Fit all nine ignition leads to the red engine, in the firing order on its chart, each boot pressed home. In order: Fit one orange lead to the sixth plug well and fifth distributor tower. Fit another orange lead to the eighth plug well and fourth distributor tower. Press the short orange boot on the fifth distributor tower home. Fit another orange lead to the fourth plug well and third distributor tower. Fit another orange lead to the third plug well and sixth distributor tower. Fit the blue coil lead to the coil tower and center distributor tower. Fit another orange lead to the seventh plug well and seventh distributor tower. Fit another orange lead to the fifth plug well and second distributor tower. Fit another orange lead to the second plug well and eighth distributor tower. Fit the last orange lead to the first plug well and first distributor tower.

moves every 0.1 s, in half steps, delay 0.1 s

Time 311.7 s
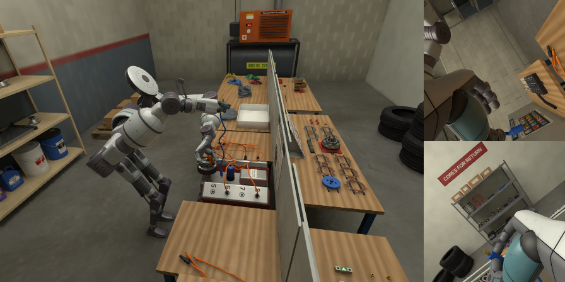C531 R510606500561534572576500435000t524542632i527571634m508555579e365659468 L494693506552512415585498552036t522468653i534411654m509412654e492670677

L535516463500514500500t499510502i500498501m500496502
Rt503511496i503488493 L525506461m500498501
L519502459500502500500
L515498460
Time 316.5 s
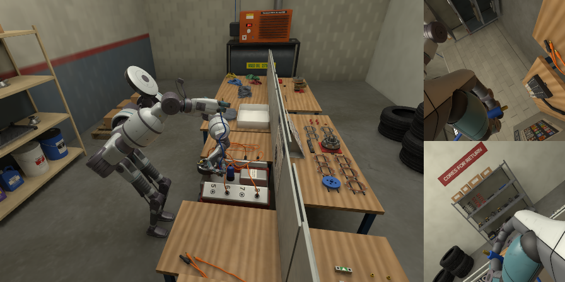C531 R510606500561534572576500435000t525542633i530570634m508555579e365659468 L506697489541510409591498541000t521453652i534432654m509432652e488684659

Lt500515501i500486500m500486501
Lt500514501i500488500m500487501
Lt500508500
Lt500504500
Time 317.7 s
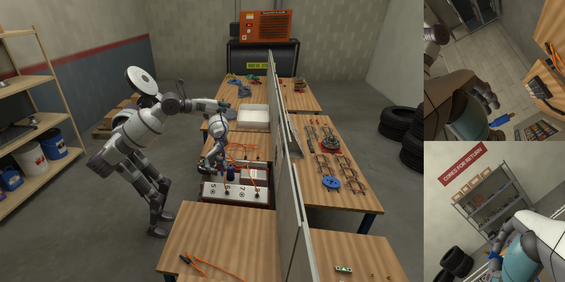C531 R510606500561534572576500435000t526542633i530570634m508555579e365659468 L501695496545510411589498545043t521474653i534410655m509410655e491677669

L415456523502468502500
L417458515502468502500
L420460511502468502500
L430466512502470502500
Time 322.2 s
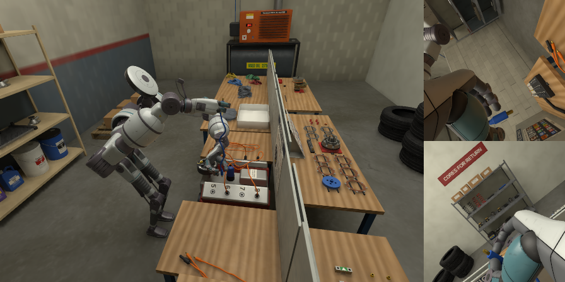C531 R510606500561534572576500435000t526542633i530570634m508555579e365658468 L505696492542508409591499542030t522468653i534417655m509417654e489687663

Lt500496500i500505500m500505500
Lt500496500i500505500m500505500
Lt499496500i500505500m500505500
Lt499496500i500505500m500505500
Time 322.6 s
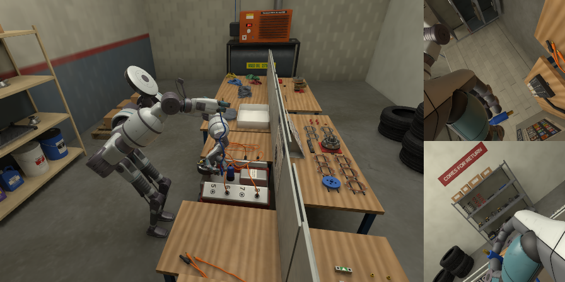C531 R510606500561534572576500435000t526542633i530570634m508555579e365658468 L505696492542508409591499542019t522463653i534424655m509423655e489687663

Lt500496500i500506500m500505500
Lt500496500i500506500m500505500
Lt501500500i500504500m500505500
Li499500500m500505500
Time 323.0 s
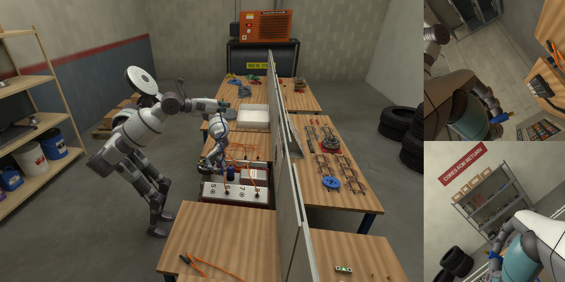C531 R510606500561534572576500435000t526542633i530570634m508555579e365658468 L505696492542508409591499542011t521460654i534429655m509429655e489687663

Lt500500499i499499499m500506499
Lm500503499
Lt500492498i500506498m500502498
Lt501485497i499509498m499504497
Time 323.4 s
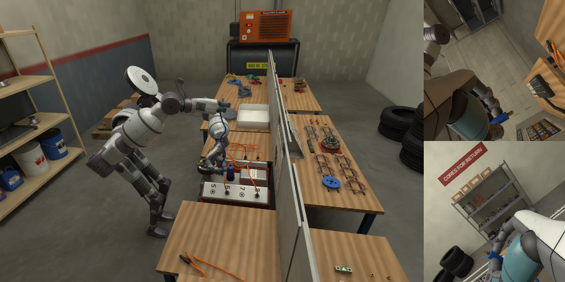C531 R510606500561534572576500435000t526542633i530570634m508555579e365658468 L505696492542508409591499542011t522462653i533428654m509433655e489687663

Lt501481495i498511497m499507496
hold
Rt504513495i500489494
hold
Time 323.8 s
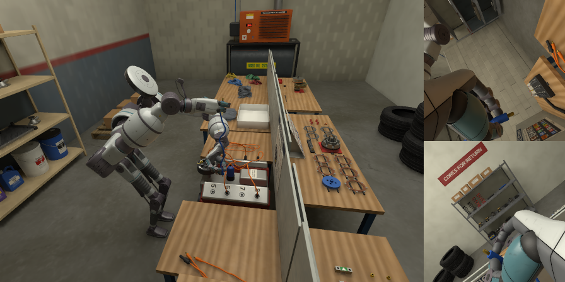C531 R510606500561534572576500435000t526542633i530570634m508555579e365658468 L505696492542508409591499542008t521460653i533431655m509433654e489687663

hold
hold
hold
Lt502484495i499508497m500506497
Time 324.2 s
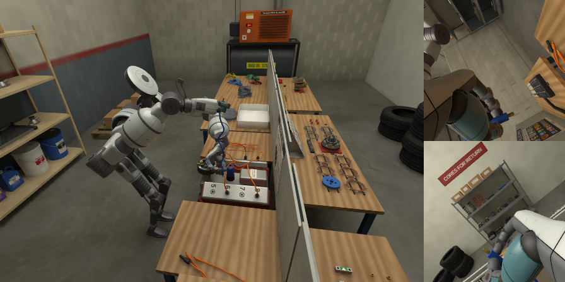C531 R510606500561534572576500435001t528542633i528571634m508555579e365658468 L505696492542508409591499542008t521460653i533431655m509433654e489687663

Lt501491498i500501499m500499499
Lt501500499i500493499m500491500
Lt500503500i500491500m500489500
Li500492500m500490501
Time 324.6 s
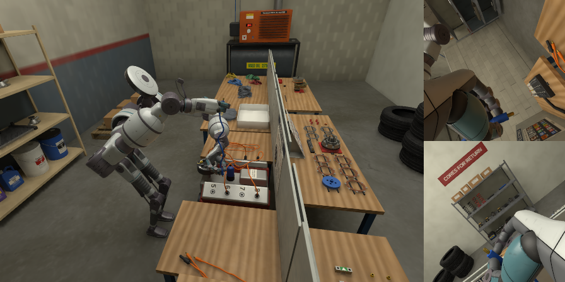C531 R510606500561534572576500435001t528542633i528571634m508555579e365658468 L505696492542508409591499542012t521459653i534426654m509427654e489687663

Lt500504501m500495501
Lt500501500i500499500m500499500
hold
Rt501513494 L500502500m500501500
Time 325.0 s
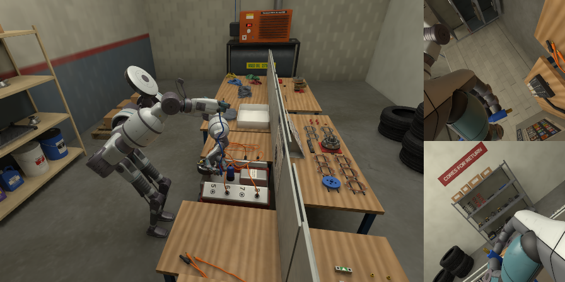C531 R510606500561534572576500435001t528542633i528571634m508555579e365658468 L505696492542508409591499542022t521463653i534421655m509421654e489687663

L500506500
L500506500t500497500i500503500m500503500
Lt500496500i500504500m500505500
L500500500i500505500m500505500
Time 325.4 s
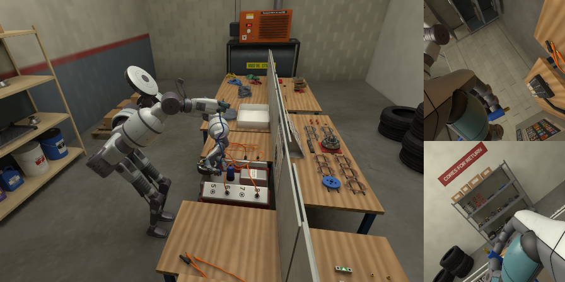C531 R510606500561534572576500435000t527542633i528571634m508555579e365658468 L505697492542508409591499542018t521461653i534422655m509423654e489687663

Lt500496500i500505500m500505500
Lt500497500i500505500m500505500
Lt500497500i500505500m500505500
Lt500497500i500505500m500505500
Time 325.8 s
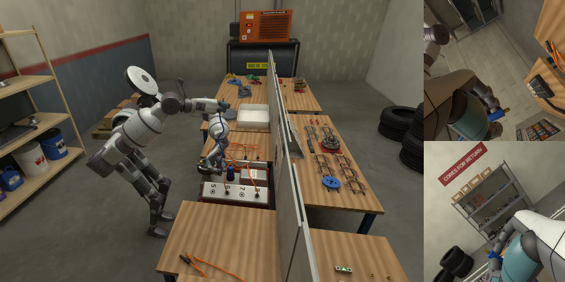C531 R510606500561534572576500435000t527542633i528571634m508555579e365658468 L505697492542508409591499542008t521457653i534428655m509429655e489687663

Lt500497500i500505500m500505500
Lt500496500i500505500m500504500
Lt500496500m500503500
Lt500496500
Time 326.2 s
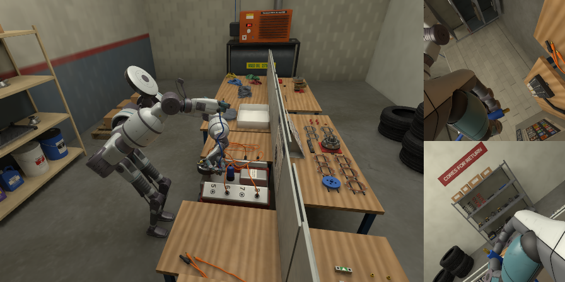C531 R510606500561534572576500435000t527542633i528571634m508555579e365658468 L505697492542508409591499542000t521454653i534433655m509434655e489687663

Lt500499499i499502499m500501499
Lt501493498i498505498m500504498
Lt502487495i498508497m499506497
Lt502485495i498508497m499506497
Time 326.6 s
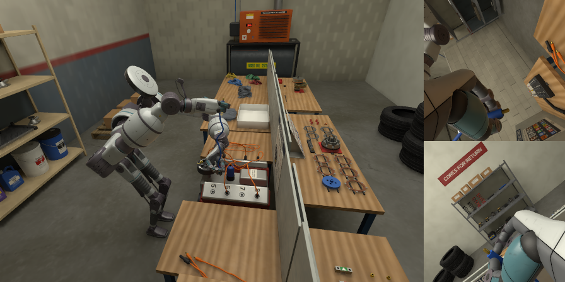C531 R510606500561534572576500435000t527542633i528571634m508555579e365658468 L505697492542508409591499542000t521451653i533436654m509437654e489687663

Lm499506497
hold
hold
hold
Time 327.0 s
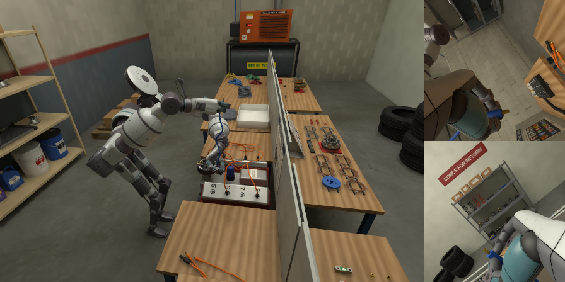C531 R510606500561534572576500435000t527542633i528571634m508555579e365658468 L505697492542508409591499542000t521449652i533436654m508438653e489687663

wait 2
L502502500
hold
L500500500
hold
Lt502490497i499505498m500504498
Rt500513494 Lt501497499i500502499m500501499
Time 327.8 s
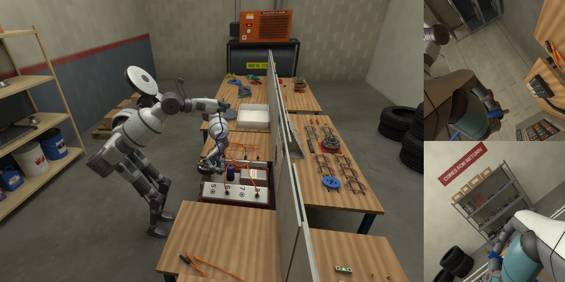C531 R510606500561534572576500435000t527542633i528571634m508555579e365658468 L505697492542508409591499542000t521450652i533436654m509438653e489687663

Lt500501500i500499500m500499500
hold
Lt500501500i499499500m500499500
Li500499500m500499500
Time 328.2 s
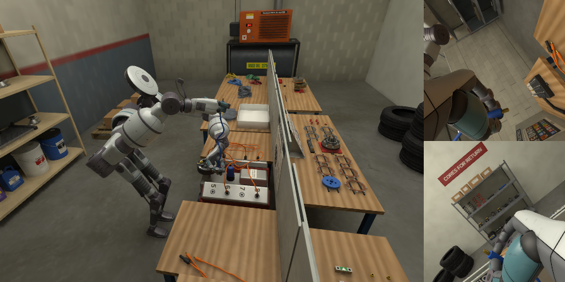C531 R510606500561534572576500435000t525542633i528571634m508555579e365658468 L505697492542508409591499542000t521451652i533435654m509437653e489687663

Lt500502500i500497500m500497500
Lt500507500i500490500m500491500
Lt500511501i500488500m500487501
Lt500514500i500487500m500485501
